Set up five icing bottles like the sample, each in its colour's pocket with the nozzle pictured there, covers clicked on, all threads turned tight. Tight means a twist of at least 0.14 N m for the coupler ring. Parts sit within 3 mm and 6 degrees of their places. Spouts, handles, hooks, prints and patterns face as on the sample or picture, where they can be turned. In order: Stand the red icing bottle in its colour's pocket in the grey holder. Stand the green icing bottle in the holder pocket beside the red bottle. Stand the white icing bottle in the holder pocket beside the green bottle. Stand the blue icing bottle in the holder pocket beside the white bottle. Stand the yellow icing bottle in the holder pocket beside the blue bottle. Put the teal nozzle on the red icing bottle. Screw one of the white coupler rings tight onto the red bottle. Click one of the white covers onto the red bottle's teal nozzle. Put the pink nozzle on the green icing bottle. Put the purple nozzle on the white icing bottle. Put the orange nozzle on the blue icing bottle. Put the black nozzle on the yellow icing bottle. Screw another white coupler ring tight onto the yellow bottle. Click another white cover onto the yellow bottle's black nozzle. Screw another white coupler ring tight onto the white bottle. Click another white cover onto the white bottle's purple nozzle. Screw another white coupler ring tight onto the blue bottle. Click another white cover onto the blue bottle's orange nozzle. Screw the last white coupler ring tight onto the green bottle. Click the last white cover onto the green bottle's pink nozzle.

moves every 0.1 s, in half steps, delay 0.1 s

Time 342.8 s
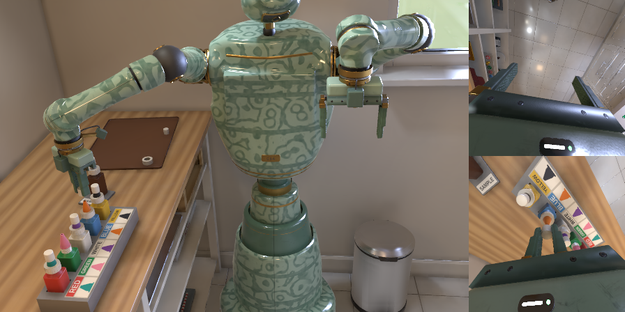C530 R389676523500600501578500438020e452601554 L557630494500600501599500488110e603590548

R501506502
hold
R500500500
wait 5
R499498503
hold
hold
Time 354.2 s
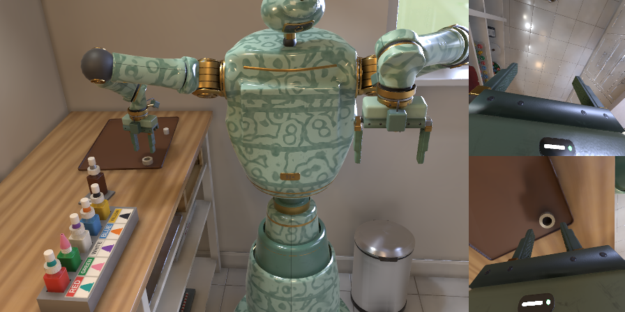C530 R411704629500600500594500466052e402606571 L570630465500600501599500488110e616590518

hold
hold
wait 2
R505512504
R505526506
R505538504
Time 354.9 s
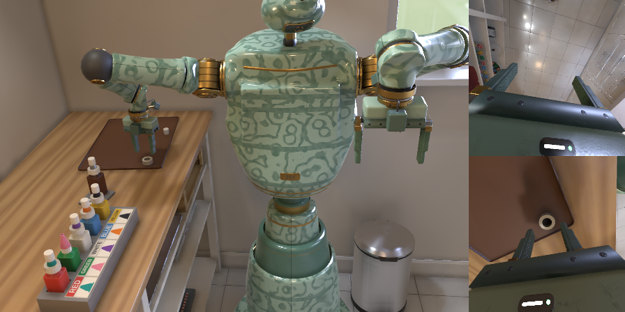C530 R411707630500600500594500466052e401607573 L570630465500600501599500488110e616590518

R501544502
R500538500
R500526500
R501512502
hold
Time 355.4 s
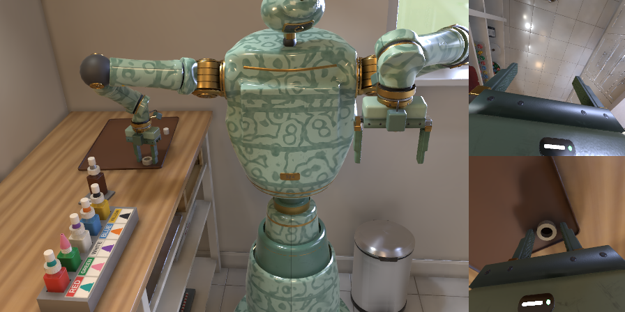C530 R411715630500600500594500466052e399611577 L570630465500600501599500488110e616590518

hold
R500498500500500500478
hold
hold
hold
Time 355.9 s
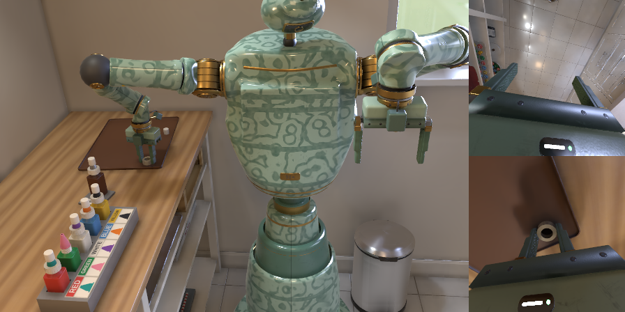C530 R411715630500600500594500466035e398612577 L570630465500600501599500488110e616590518

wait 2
R500486500
R497470499
R493446490500496500500
R484426479500490500500
R468424460500484500500
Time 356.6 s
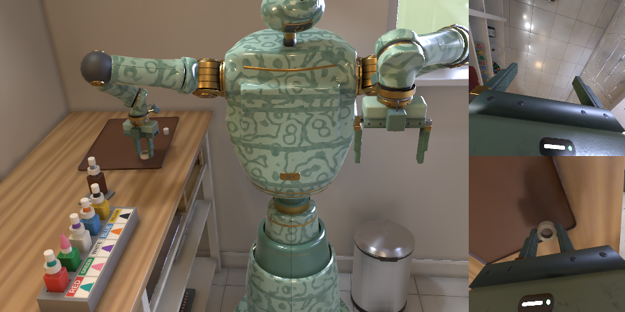C530 R409704628500600501595500470035e403606569 L570630465500600501599500488110e616590518

R455430444498478501500
R446436436498472501500
R443442430500470500500
R443446426500472500500
R445448425500472500500
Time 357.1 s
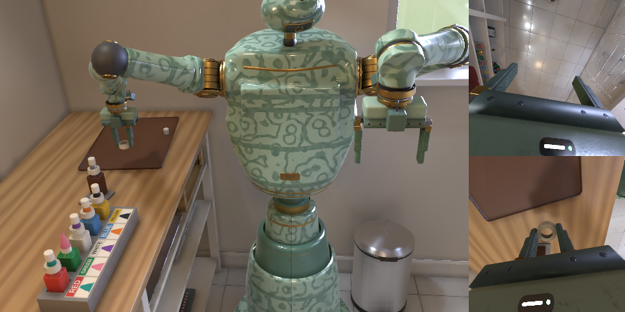C530 R395687610500600501600500494035e418596551 L570630465500600501599500488110e616590518

R451452419497470499500
R457456414497468499500
R464462408498468501500
R471468405500470500500e550484471
R479476400500470500500
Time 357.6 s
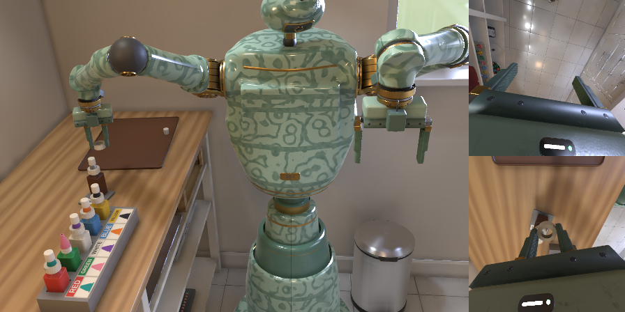C530 R384677589500600500598500520035e430592543 L570630465500600501599500488110e616590518

R487480396498468501500
R496486396498470501500
R501492394498472501500
R505496393497472499500
R506496395499470498500
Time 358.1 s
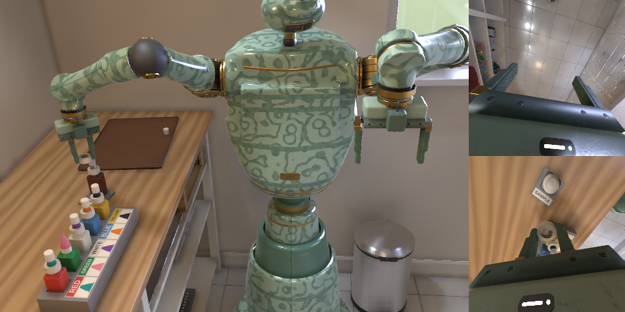C530 R381673560500600501589500547035e443591535 L570630465500600501599500488110e616590518

R506496395500472500500
R505498393498472501500e528506488
R506498395497472499500e516506492
R506496395497472499500e513510491
R506496395498472501500e508516489
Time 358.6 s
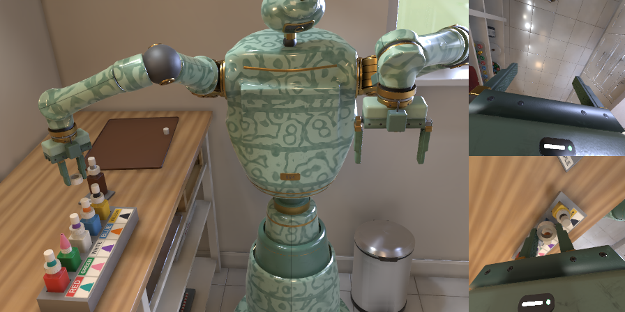C530 R383672531500600501573499569035e451594530 L570630465500600501599500488110e616590518

R506496395498472501500e503516492
R505496393498472501500
R505496398497472499500
R505496402499472498500
R504498412498476501500
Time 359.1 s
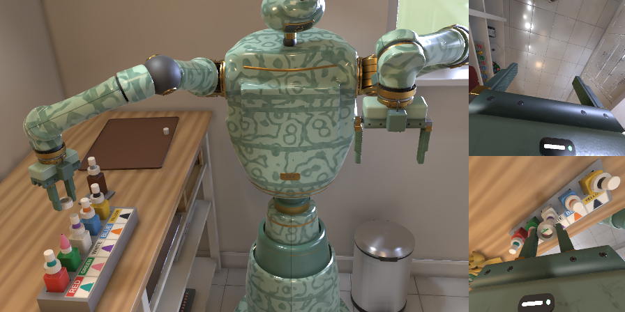C530 R384671502500600501552499586035e451600528 L570630465500600501599500488110e616590518

R504506430498482501500
R501514450497486499500
R500522473497492499500
R497524490
R499514498
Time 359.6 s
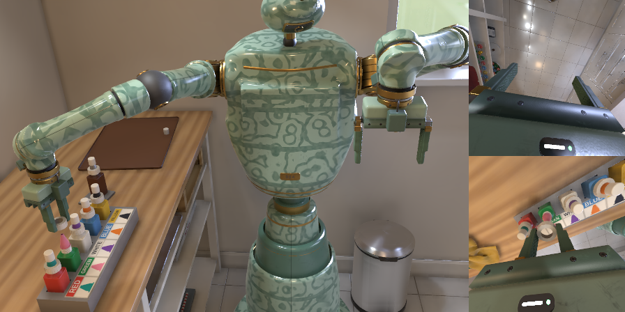C530 R384675488500600500540500592035e445608527 L570630465500600501599500488110e616590518

R500506500
hold
hold
hold
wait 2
R498508505
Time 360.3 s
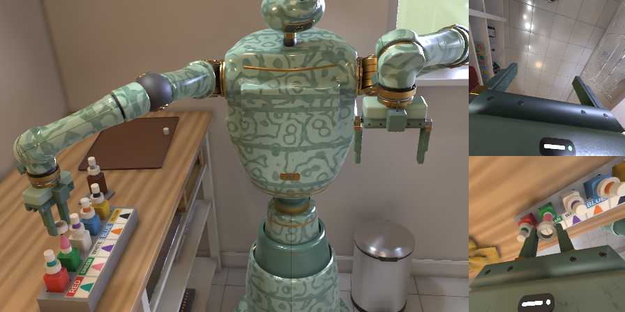C530 R384677487500600500540500592035e444609527 L570630465500600501599500488110e616590518

R497520508
R499530507
R500536504
R500538500e495516498
R500536500
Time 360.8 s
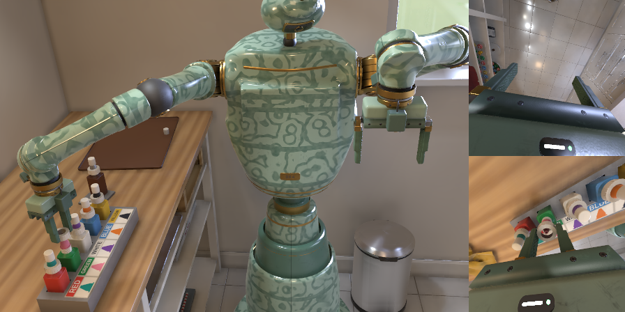C530 R384685488500600500540500592035e444613526 L570630465500600501599500488110e616590518

R500526500
R501520502
R501512502
R499506503500504500500
R498504501500532500500
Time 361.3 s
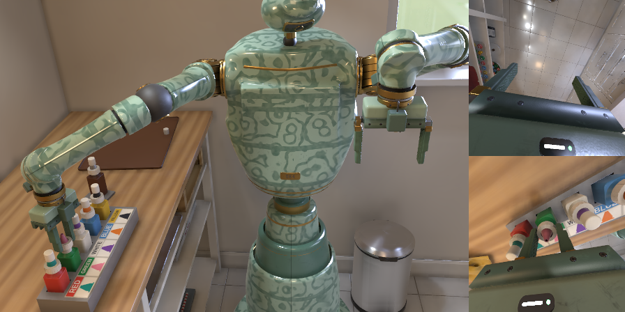C530 R384689488500600500540500592035e444616525 L570630465500600501599500488110e616590518

R498506501502564499500
R500506500502588499500
R499506503500602500500
R499506503499608498500e502502499
R498506501501610497500
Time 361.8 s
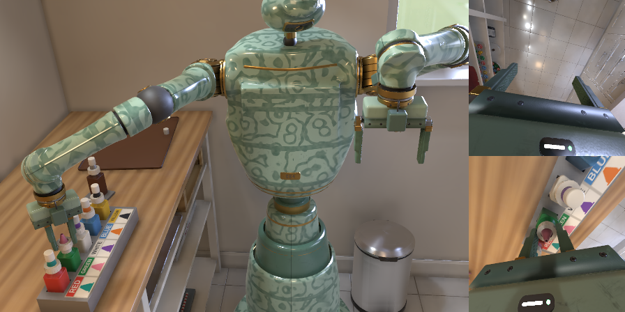C530 R384690488500600500594501534035e444617525 L570630465500600501599500488110e616590518

R498506501501612497500
R499506503502612499500e498500501
R501506502502610499500
R499506503499610498500
R499506503499610498500
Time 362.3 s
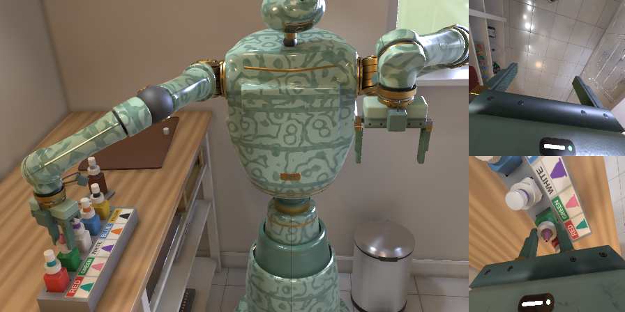C530 R384690488499600500584501445035e444617525 L570630465500600501599500488110e616590518

R499506503501612497500
R498506501501612497500e496500505
R499506503499610498500
R499506503499610498500
R500506500499610498500
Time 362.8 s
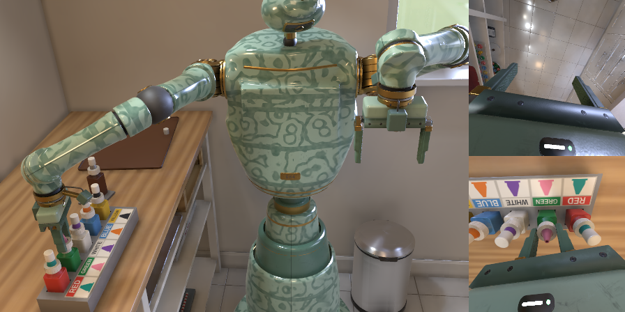C530 R384690488499600500496500400035e444617525 L570630465500600501599500488110e616590518

R500506500501610497500
R498506501499612498500
R499506503499612498500e498496501
R499506503500610500500
R499506503502610499500
